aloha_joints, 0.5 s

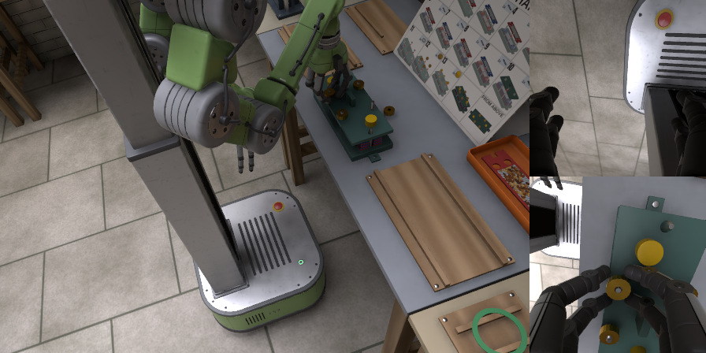R joints -38 -37 64 89 114 154 142, 316 -16 883, 0 0 -100, 98 17 0, 13, tips 18 -15 147, 18 15 147, -18 15 146, -18 -14 146. L joints -17 -28 -9 84 18 -74 129, 66 215 525, -24 12 -96, -2 -99 -12, 126, tips 18 74 147, 18 -74 147, -18 -74 147, -18 74 147. Torso joints 719. Base. Camera 21 -769 1601, 7 62 -78, 94 -30 -15
[-0.291, -0.486, -0.159, 1.470, 0.306, -1.295, 2.255, 1.00, 0.018, 0.074, 0.147, 0.018, -0.074, 0.147, -0.018, -0.074, 0.147, -0.018, 0.074, 0.147, -0.659, -0.649, 1.112, 1.548, 1.992, 2.695, 2.479, 0.11, 0.018, -0.015, 0.147, 0.018, 0.015, 0.147, -0.018, 0.015, 0.146, -0.018, -0.014, 0.146, 0.719, 0.000, 0.000, 0.000]

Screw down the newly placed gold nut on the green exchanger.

[-0.290, -0.483, -0.168, 1.480, 0.308, -1.299, 2.255, 1.00, 0.018, 0.074, 0.147, 0.018, -0.074, 0.147, -0.018, -0.074, 0.147, -0.018, 0.074, 0.147, -0.657, -0.835, 1.420, 1.333, 2.175, 2.472, 1.518, 0.11, 0.018, -0.015, 0.147, 0.018, 0.015, 0.146, -0.018, 0.015, 0.146, -0.018, -0.015, 0.147, 0.718, 0.000, 0.000, 0.000]
